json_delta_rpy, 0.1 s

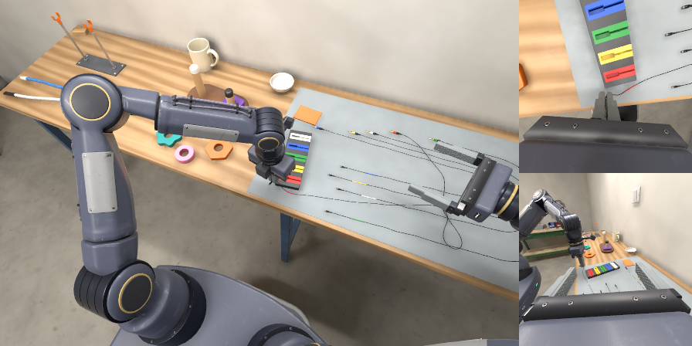R 508 -282 224, 27 95 -14, 96 -27 2, 110. L 454 41 57, 5 -1 -100, -21 -98 0, 2. Camera 109 -124 744, 43 26 -86, 41 -91 -7

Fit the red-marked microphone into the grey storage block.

{"right": {"position": {"x": -0.1, "y": 0.4, "z": -0.1}}, "left": {"position": {"x": -0.3, "y": 0.0, "z": 0.4}, "rotation": {"roll": 0.0, "pitch": 0.1, "yaw": -6.7}, "grip": 0.04}}
